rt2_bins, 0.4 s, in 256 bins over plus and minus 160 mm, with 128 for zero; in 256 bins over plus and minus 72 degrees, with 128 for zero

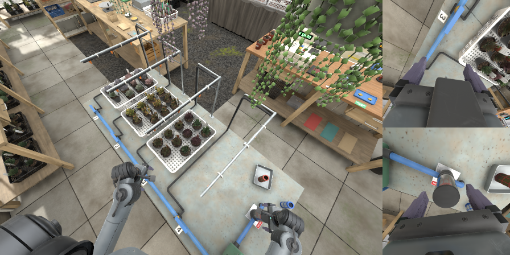R 323 -358 141, 1 0 -100, 98 21 1, 94. L 234 290 250, 9 -8 -99, 99 5 9, 94. Base. Camera 220 26 1002, 45 19 -87, 40 -92 0

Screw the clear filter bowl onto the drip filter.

0 130 138 185 123 115 128 1 128 128 128 128 128 128 0 128 128 128
